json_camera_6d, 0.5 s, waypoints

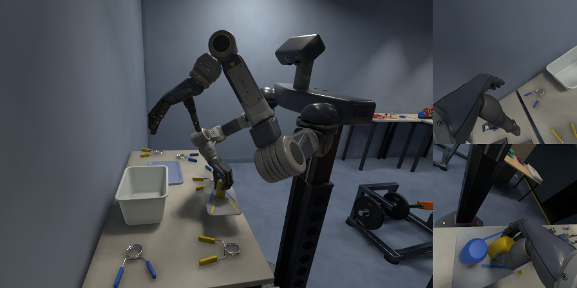R 26 185 1029, -6 94 35, 89 21 -40, 35, tips 15 21 124, 22 70 126, 4 71 126, -12 63 122, -27 65 109. L -108 -43 615, -6 94 35, 98 -2 21, 96, tips 15 12 123, 21 -106 124, 4 -106 125, -13 -107 122, -28 -104 102. Base. Camera 685, 6 -94 -35
{"right": {"position": [0.026, 0.185, 1.029], "rotation": [0.442, -0.287, 0.850, 0.895, 0.206, -0.396], "gripper": 0.035, "thumb": [0.015, 0.021, 0.124], "index": [0.022, 0.070, 0.126], "middle": [0.004, 0.071, 0.126], "ring": [-0.012, 0.063, 0.122], "little": [-0.027, 0.065, 0.109]}, "left": {"position": [-0.108, -0.043, 0.615], "rotation": [-0.202, -0.351, 0.914, 0.978, -0.018, 0.209], "gripper": 0.096, "thumb": [0.015, 0.012, 0.123], "index": [0.021, -0.106, 0.124], "middle": [0.004, -0.106, 0.125], "ring": [-0.013, -0.107, 0.122], "little": [-0.028, -0.104, 0.102]}, "base": [0.000, 0.000, 0.000]}

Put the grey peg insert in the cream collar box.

{"right": {"position": [0.007, 0.116, 1.002], "rotation": [0.607, -0.243, 0.757, 0.793, 0.257, -0.553], "gripper": 0.020, "thumb": [0.018, 0.057, 0.111], "index": [0.020, 0.048, 0.119], "middle": [0.005, 0.057, 0.121], "ring": [-0.012, 0.063, 0.122], "little": [-0.027, 0.065, 0.109]}, "left": {"position": [-0.108, -0.043, 0.615], "rotation": [-0.202, -0.351, 0.914, 0.978, -0.017, 0.209], "gripper": 0.096, "thumb": [0.015, 0.012, 0.123], "index": [0.021, -0.106, 0.124], "middle": [0.004, -0.106, 0.125], "ring": [-0.013, -0.107, 0.122], "little": [-0.028, -0.104, 0.102]}, "base": [0.000, 0.000, 0.000]}
